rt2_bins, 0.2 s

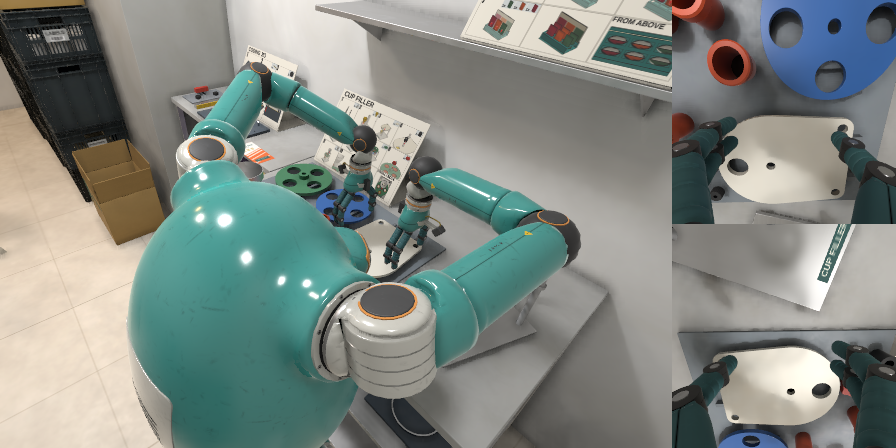R 419 26 106, 0 3 -100, -100 -4 0, 103, tips 0 -61 145, 12 60 147, -12 60 147. L 434 236 94, -1 0 -100, 100 -8 -1, 104, tips 0 61 146, 12 -59 147, -12 -59 147. Base. Camera -203 -383 748, 53 58 -62, 76 -65 4

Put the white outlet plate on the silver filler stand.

0 128 131 109 123 130 131 46 128 128 128 128 128 128 128 128 128 129 136 115 128 129 126 45 128 128 128 128 128 128 128 128 128 128 128 128
